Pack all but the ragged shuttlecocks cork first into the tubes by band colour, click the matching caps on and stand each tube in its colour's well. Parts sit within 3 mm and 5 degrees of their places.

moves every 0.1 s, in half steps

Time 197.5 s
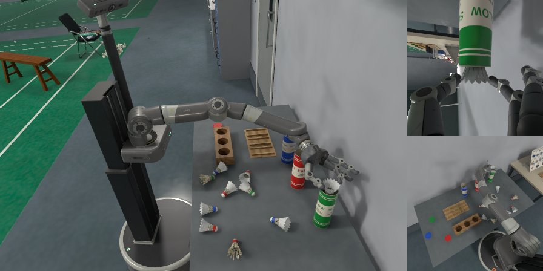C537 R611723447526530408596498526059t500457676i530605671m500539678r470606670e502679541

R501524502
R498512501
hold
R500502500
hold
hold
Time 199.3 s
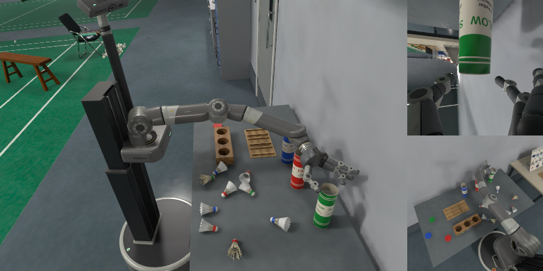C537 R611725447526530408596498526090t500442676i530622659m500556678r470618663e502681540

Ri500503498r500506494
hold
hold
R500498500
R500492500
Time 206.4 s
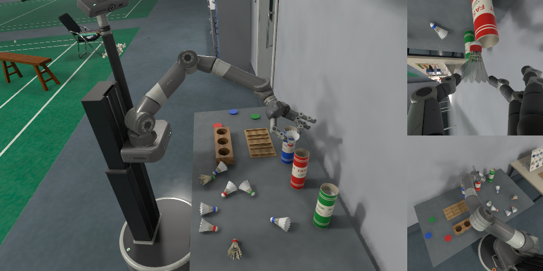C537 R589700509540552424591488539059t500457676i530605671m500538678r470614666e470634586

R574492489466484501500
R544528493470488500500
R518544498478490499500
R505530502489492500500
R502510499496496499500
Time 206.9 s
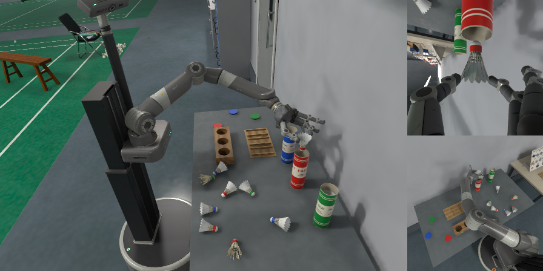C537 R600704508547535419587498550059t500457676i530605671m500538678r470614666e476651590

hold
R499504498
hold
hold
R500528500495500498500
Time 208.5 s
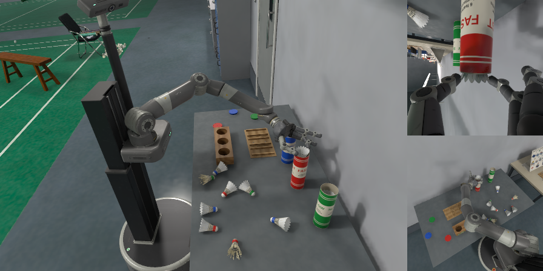C537 R600725508548530418586499550059t500457676i530605671m500539678r470614666e479668593

Rt500501500m500499500
Rt500498500m500501500
Rt500497500m500503500
Rt500495500m500504500
Rt500492500i500505497m500509500r500503498
Rt500486500i500512492m500515500r500507494
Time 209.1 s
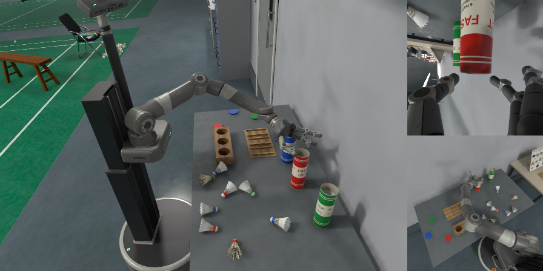C537 R600725508548530418586499550072t500451676i530608670m500546678r470614666e479668593

Rt500489500i500515490r500506495
Ri500513491
Ri500508493r500505496
Rr500505496
Ri500503497r500505496
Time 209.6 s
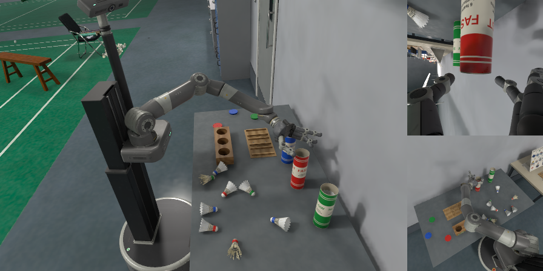C537 R600725508548530418586499550091t500442676i530620661m500556678r470620661e479668593

Rr500505495
R498498501i500505496r500504496
Ri500505496r500504496
R500496500
R499478498503498503500
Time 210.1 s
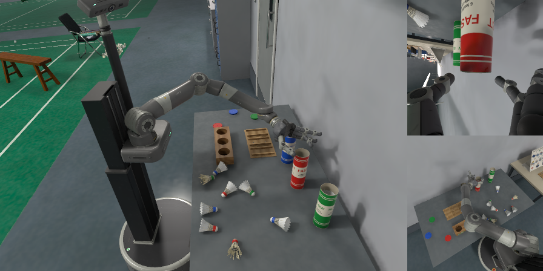C537 R600724508548531418586499551091t500442676i530624658m500556678r470621661e479668594

R498446494512492509500
R490428476519488512500e488384470
R475432445524488515500e486376454
R466452421527488516500r500505496e488372430
R461478408527486518500e494372398
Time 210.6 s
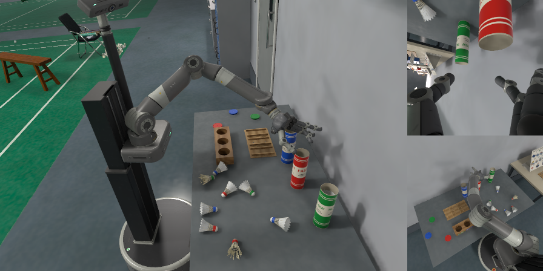C537 R594709495551552432580499560091t500442676i530623658m500556678r470623659e476639584

R458500404527486516500
R461514412524488515500r500501499
R466520421522488515500e496428372
R469526428522488514500e496448379
R471530434521490512500e495462383
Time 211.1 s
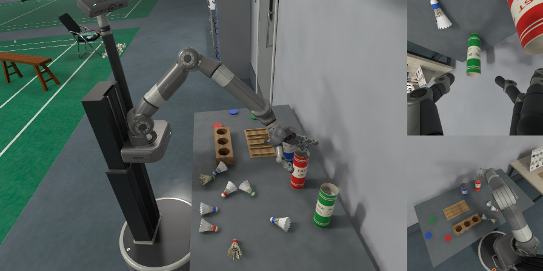C537 R584715473550571450573497568091t500442676i530623658m500556678r470625657e475617551

R472530438521490512500e493472384
R474534439519490512500e493482384
R474540439519490512500e495494387
R474546439521490512500e497506393
R474556439524488513500e502518391
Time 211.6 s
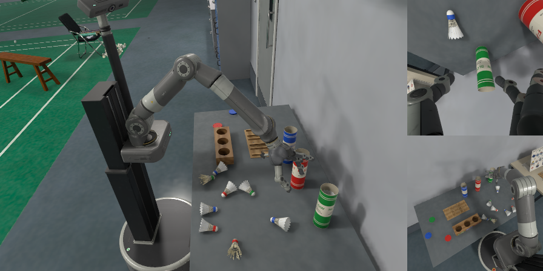C537 R577726456545583468567493574091t500442676i530623658m500556678r470625657e474614523

R473566435525486517500e509534391
R473580435527486516500e513550392
R475592441529486517500e514568389
R481600452529484517500e518586394
R484604461529486517500
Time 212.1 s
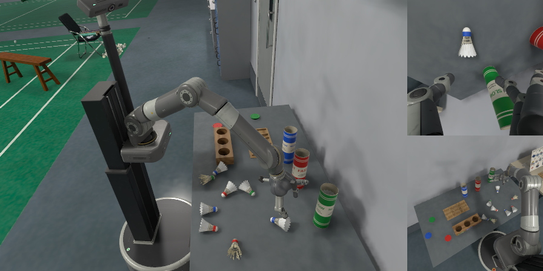C537 R571749442532595495558484580091t500442676i530623658m500556678r470625657e478629494

R490596476524488515500
R496580489519490512500
R499552496513494508500
R499526498
R500508500502498499500
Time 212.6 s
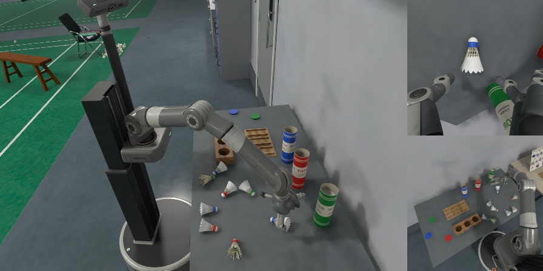C537 R570765439524597510554479582091t500442676i530623658m500556678r470625657e483649482

hold
hold
R501530502t500505500m500494500
R501554502t500511500m500488500
R501560502501502502500t500511500m500488500
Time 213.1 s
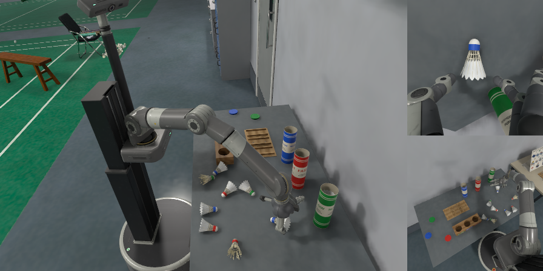C537 R570772439524597510553478582078t500447676i530623658m500549678r470625657e484654481

R500544500t500511500m500488500
R498524501t500511500m500488500
R500506500t500511500m500488500
Rt500512500m500489500
Rt500501499i500501499m500497499r500498502
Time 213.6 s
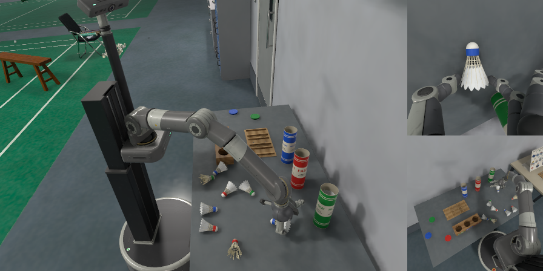C537 R570777440524597510554478581055t500459677i530623658m500538679r470625657e485658480

Rt500501499i500497503m500495498r500494505
Rt500500499i500494505r500493506
Rt500506499i500494505m500491498r500493506
Ri500495504m500492499r500492506
Ri500495504m500493499
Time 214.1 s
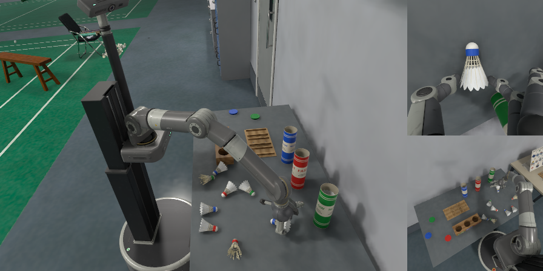C537 R570777440524597510554478581055t500458676i530617664m500536678r470615665e485658480

hold
R500494500r500496503
R500466500499498496500r500496503
R499432503497496492500
R500410513497494484500r500499500
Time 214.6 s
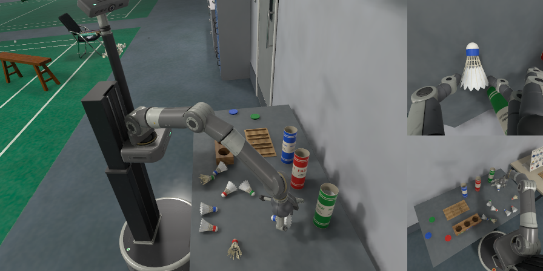C537 R570767440528596509551477583055t500458676i530613666m500537678r470609669e482651481

R503404527495490479500
R508406540494488477500r500500499e455404516
R510412554493488475500r500497502e453414518
R514420565491488475500e450422515
R514426571493488475500e448434510
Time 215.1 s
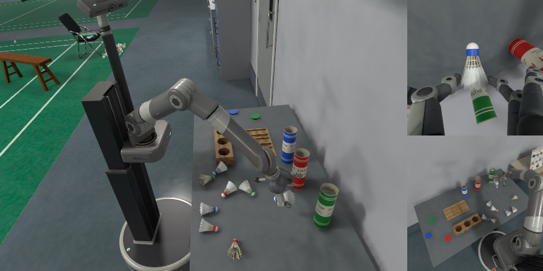C537 R574742454549587507536473589055t500458676i530613666m500537678r470606671e469626484

R516432577493488475500e449444505
R517438579493488475500
R520440582493488475500
R519444584493488475500
R520450588495488474500
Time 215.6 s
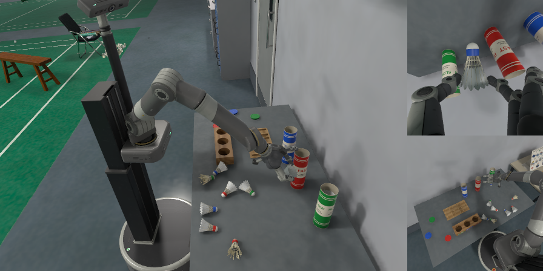C537 R579725477568573507519473594055t500458676i530613666m500537678r470606671e456614484

R521452590495488474500
R523454589493488475500
R523456589493488473500
R522460592493488473500
R522460592495488472500e498544452
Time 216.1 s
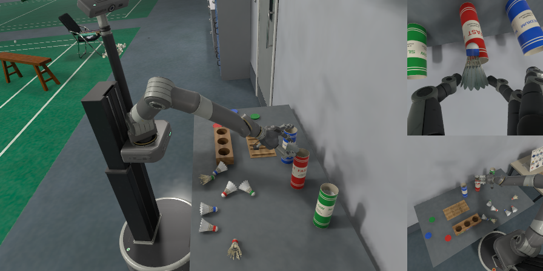C537 R585712502582556511503478597055t500458676i530613666m500537678r470606671e450617474

R523464596495488472500e509550454
R525468595493488473500e521554463
R525470597493486473500e531556474
R524474600493486473500e538556482
R524478598493488473500e547558490
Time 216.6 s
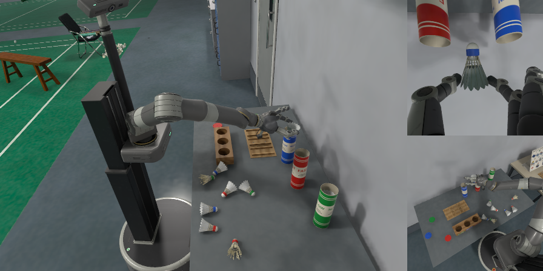C537 R592703529592535517487486598055t500458676i530613666m500537678r470606671e456629467

R524482600493488473500e554562498
R524490600493488473500e559568505
R525498595493488475500e561574511
R518518570495490479500
R510534541496492482500
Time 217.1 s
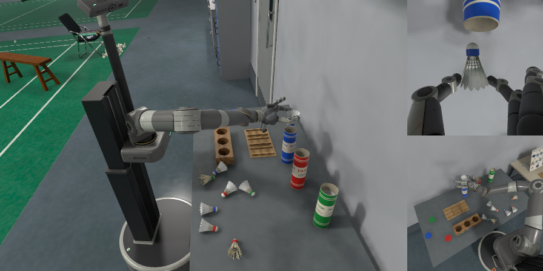C537 R597703553595516525475497597055t500458676i530613666m500537678r470606671e471646469

R505528520498496488500
R501514508500498494500
R499506503
hold
hold
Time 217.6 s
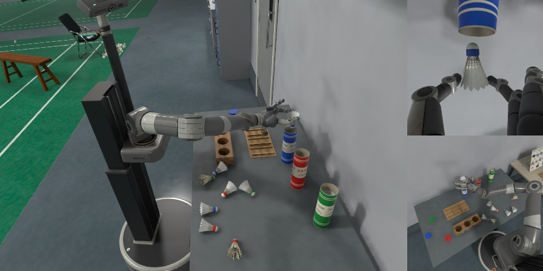C537 R598706554596512526474498596055t500458676i530613666m500537678r470606671e474654469

hold
R500514500507498508500
R500534500514498516500
R499558498512500515500e507532495
R500572500505500509500e509554490
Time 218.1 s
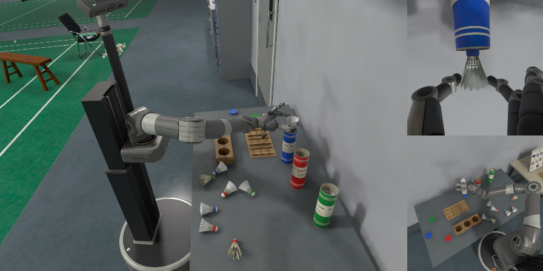C537 R598715554594519528474489596055t500458676i530613666m500537678r470606671e475657468

R500568500e510556492
R500552500e510544499
R498530501e503526497
R500514500e502512499
Re499504498
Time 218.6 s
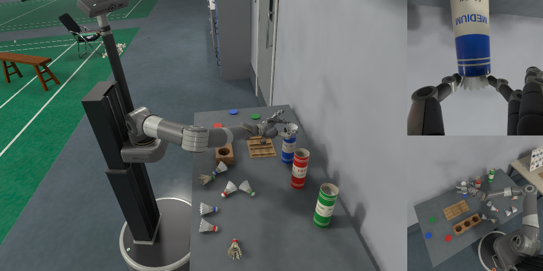C537 R598725554594519528473488596055t500458676i530613666m500537678r470606671e476667467

hold
R500500500
hold
Rt500504499m500494499
Rt500501500m500498500
R500498500t500499500m500501500
Rt500498500m500502500
Rt500496500m500503500
Rt500495500m500504500
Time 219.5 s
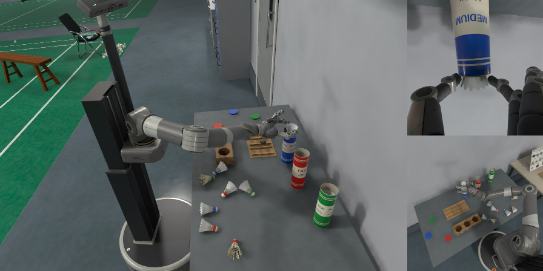C537 R598725554594519528474488596059t500457676i530613666m500539678r470606671e476667467

Rt500488500i500505496m500513500r500509494
Rt500486500i500507494m500516500r500514490
Rt500489500i500507494r500514490
Ri500507494r500511492
Ri500505495r500507495
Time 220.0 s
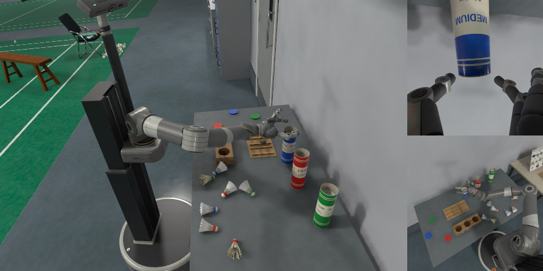C537 R598725554594519528474488596089t500443676i530621660m500555678r470621660e476667467

Ri500504497
Rm500501500r500502498
hold
hold
R500498500
R497492499501498502500
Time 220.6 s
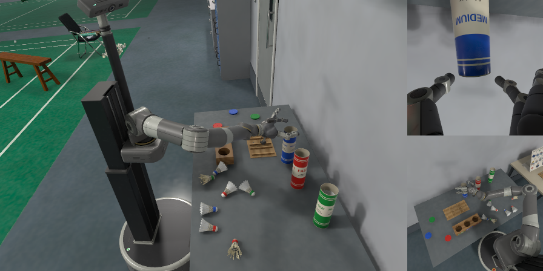C537 R598725554594519528474488596091t500442676i530625657m500556678r470625657e476667467

R494468496497494510500
R483448489491490518500
R452462472489488523500
R425490454488486527500
R415510445487484530500
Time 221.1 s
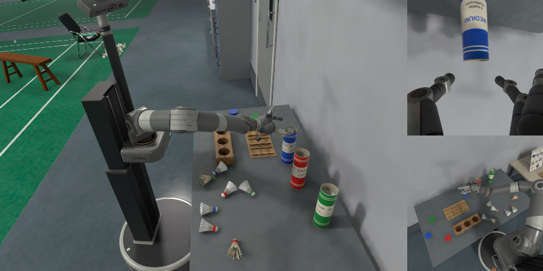C537 R588718548587536535467490594091t500442676i530625657m500556678r470625657e466641467

R414522447487484530500
R415528451487484530500
R417530451487482530500
R418534448487484530500
R419538450485484531500
